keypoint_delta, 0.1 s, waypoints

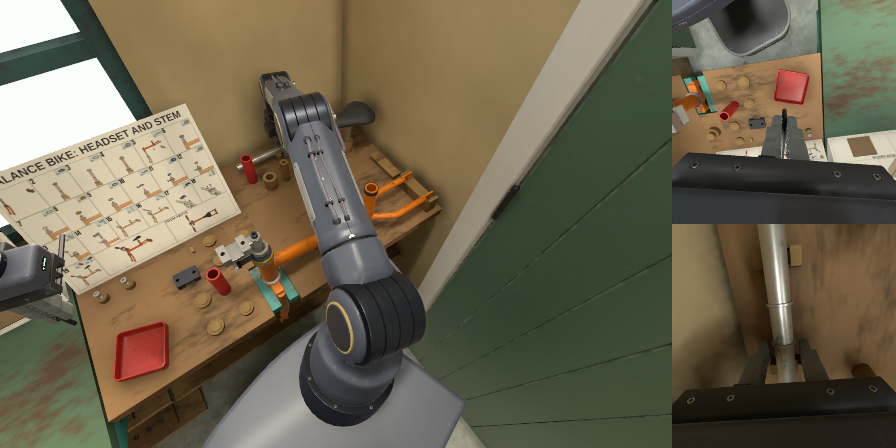R -164 706 750, -7 99 10, 56 12 -82, 36. L -378 431 140, 0 100 0, -93 0 -36, 5. Base. Camera 1511, 0 84 55, 100 0 0

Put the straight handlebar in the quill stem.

R500500500515502479486496522 L500500500504499503495499498 B500500500
